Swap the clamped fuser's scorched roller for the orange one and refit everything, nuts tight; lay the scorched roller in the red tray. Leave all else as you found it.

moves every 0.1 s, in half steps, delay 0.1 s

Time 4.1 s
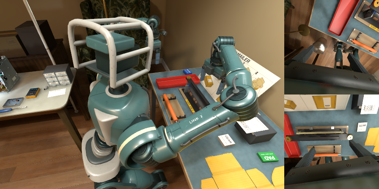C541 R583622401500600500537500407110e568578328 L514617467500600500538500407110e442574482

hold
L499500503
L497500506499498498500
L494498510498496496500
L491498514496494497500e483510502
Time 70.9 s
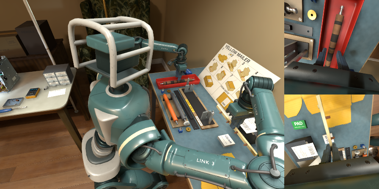C541 R595636349501600500402501483007e567589280 L561658475499600501483499599033e487600490

L472468417500554500517e494480497
L468484408498562501500
L466492405498564501500
L467496402498566501500
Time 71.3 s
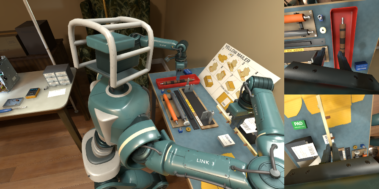C541 R595636349501600500402501483007e567589280 L555649459500600501520499598046e487595489

L467494402498566501500
L467494402500566500500
L467494402500566500500
L467494402498564501500e538482473
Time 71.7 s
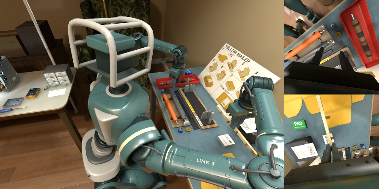C541 R595636349501600500402501483007e567589280 L548648438500600501565500576050e491594487

L468494404498564501500
L468494408498562501500
L473496422498552501500
L481498442498538501500
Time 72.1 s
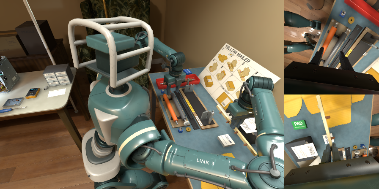C541 R595636349501600500402501483007e567589280 L540646417499600501593500537050e501590480

L489498465500524500500
L495500487500510500500
L499500498
hold
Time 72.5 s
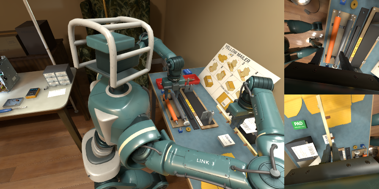C541 R595636349501600500402501483007e567589280 L537646408499600501599500517050e506589476

hold
L500518500500500500483
L501538502
L501554502500498500500
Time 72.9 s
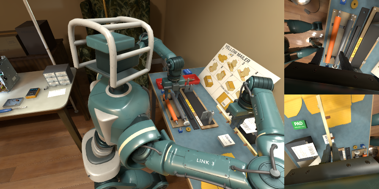C541 R595636349501600500402501483007e567589280 L537647408499600501599501517045e506590476

L499562503e508524503
L499560503e506522503
L501552502
L500542500
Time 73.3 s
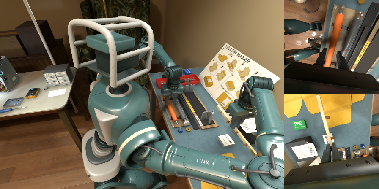C541 R595636349501600500402501483007e567589280 L537660409499600501598501518033e508595477

L500532500
L500518500
hold
hold
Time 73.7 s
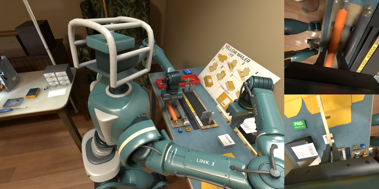C541 R595636349501600500402501483007e567589280 L537667409499600501598501518033e509599477

L500498500500500500482
hold
L500500500
hold
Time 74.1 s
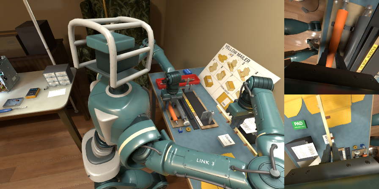C541 R595636349501600500402501483007e567589280 L537667409499600501598501518024e509599477

hold
L500500500500500500492
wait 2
L500480500
L500456500
L503432501
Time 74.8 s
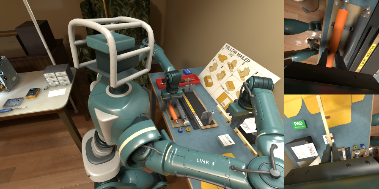C541 R595636349501600500402501483007e567589280 L537664409499600500598501518023e509599477

L510420502
L538430507
L566454513e511482483
L585478516e522494477
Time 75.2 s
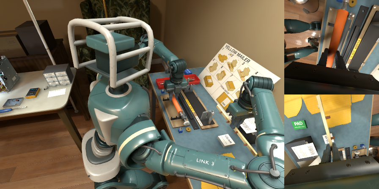C541 R595636349501600500402501483007e567589280 L543650410499600501598501518023e507592476

L592492517e529502473
L595500518
L595500518501500497500
L590502516
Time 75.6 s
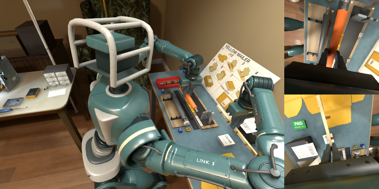C541 R595636349501600500402501483007e567589280 L563648413499600501598501518023e513592471

L580504515
L556514511
L532522506
L513518502
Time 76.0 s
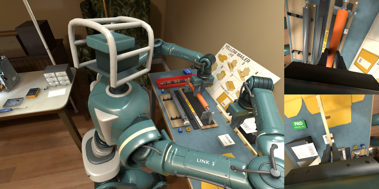C541 R595636349501600500402501483007e567589280 L578650416499600501598501518023e520595464

hold
L500500500
hold
hold
L500502500
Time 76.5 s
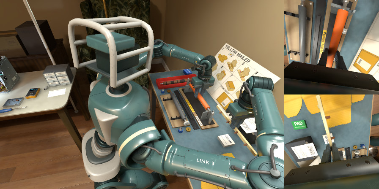C541 R595636349501600500402501483007e567589280 L579651416500600501598500518023e521597463

L502504499
L502506499
L500508500
L499510498
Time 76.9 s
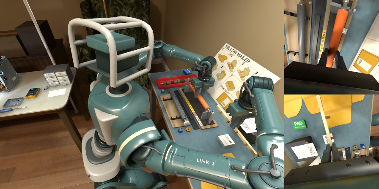C541 R595636349501600500402501483007e567589280 L579653416500600501598500518023e521597463

L500510500
L500510500
L500510500
L500510500
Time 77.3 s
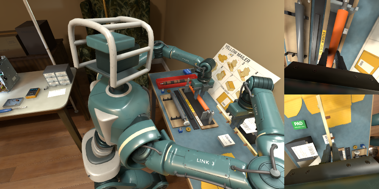C541 R595636349501600500402501483007e567589280 L579655416500600501598500518023e521598463

L500510500
L500510500
L500510500
L500510500
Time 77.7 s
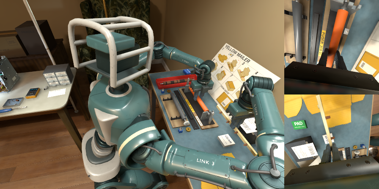C541 R595636349501600500402501483007e567589280 L579658416500600501598500518023e521600464

L500510500
L500510500
L500510500
L500510500
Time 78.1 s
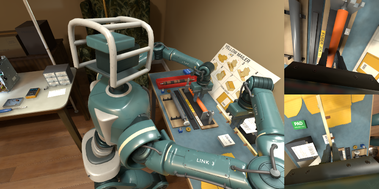C541 R595636349501600500402501483007e567589280 L579660416500600501598500518023e521601464

L500510500
L500510500
L500510500
L500510500
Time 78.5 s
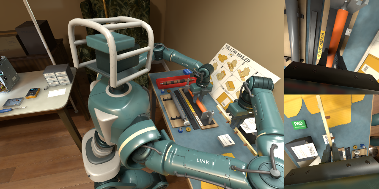C541 R595636349501600500402501483007e567589280 L579663416500600501598500518023e522602464

L500510500
L500506500
L500502500
hold
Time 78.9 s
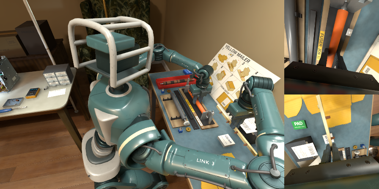C541 R595636349501600500402501483007e567589280 L579665416500600501598500518023e522603464

hold
L500502500500500500510
L500502500500500500508
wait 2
L500494500
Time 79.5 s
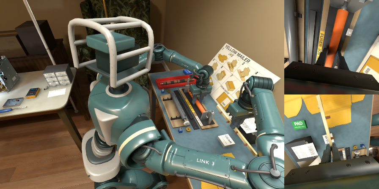C541 R595636349501600500402501483007e567589280 L579665416500600501598500518031e522603464

L500476500
L495456498
L478440496
L456436494500500500519
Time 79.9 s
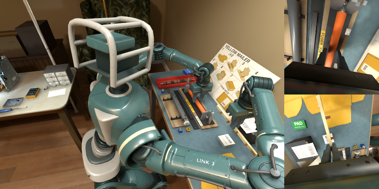C541 R595636349501600500402501483007e567589280 L579660416500600501598500518031e521601464

L431452489e467462527
L412472483
L409480482
L417484485499502503500
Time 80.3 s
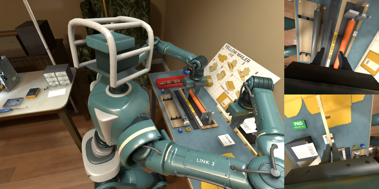C541 R595636349501600500402501483007e567589280 L565649414500600501598500518049e514594469

L435488489
L455492492
L478496496
hold
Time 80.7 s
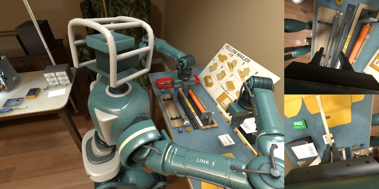C541 R595636349501600500402501483007e567589280 L550647411500600501599500517050e509591474

hold
L502504499500500500483
L502518499
L500536500
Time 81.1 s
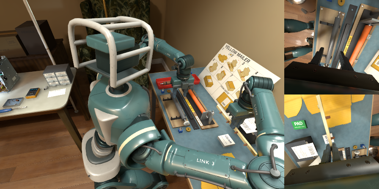C541 R595636349501600500402501483007e567589280 L550647411499600501599500517050e509591474

L500552500
L500562500
L500560500
L500550500e506516499
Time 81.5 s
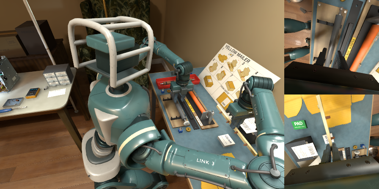C541 R595636349501600500402501483007e567589280 L550657411499600501599501517033e511596475

L500540500
L500532500
L500518500
L500506500
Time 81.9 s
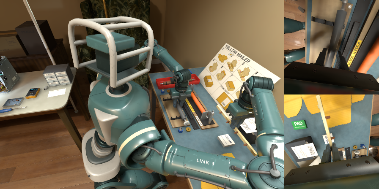C541 R595636349501600500402501483007e567589280 L550667411499600500599501517033e512600475

hold
L500500500500500500482
hold
hold
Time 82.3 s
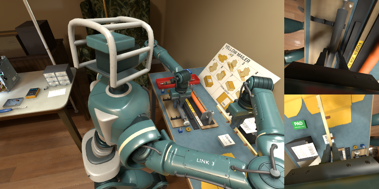C541 R595636349501600500402501483007e567589280 L550667411499600500599500517026e512600475

hold
hold
L500498500502500499491
hold
hold
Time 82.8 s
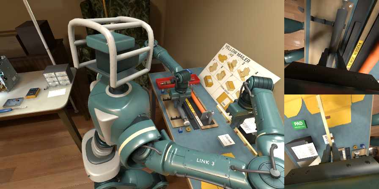C541 R595636349501600500402501483007e567589280 L550667411500600501599500517023e512600475

hold
L500480500
L500458500
L500436500
L507422501
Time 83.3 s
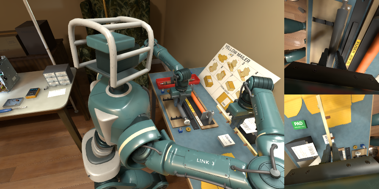C541 R595636349501600500402501483007e567589280 L550663411500600501599500517023e511598474

L534430505
L562450510
L580474515
L587492515500500500500
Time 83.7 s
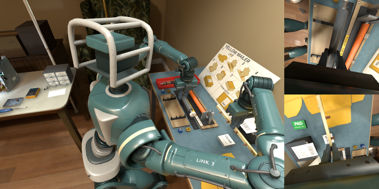C541 R595636349501600500402501483007e567589280 L557649412499600501599500517023e512593472

L587502515
L580506515e531506464
L555516510
L530522505
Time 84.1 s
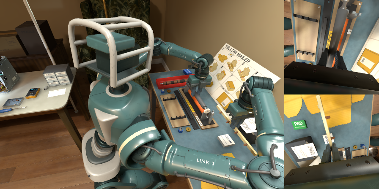C541 R595636349501600500402501483007e567589280 L575648415499600501599501517023e519595464

L511518503
hold
hold
L500498500
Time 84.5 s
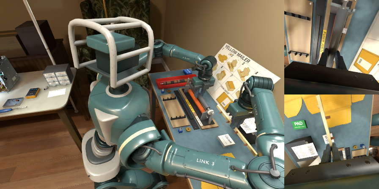C541 R595636349501600500402501483007e567589280 L579651416499600501599500517023e521596463

hold
L500502500500498500500
L500504500
L500508500
L500510500
L500510500
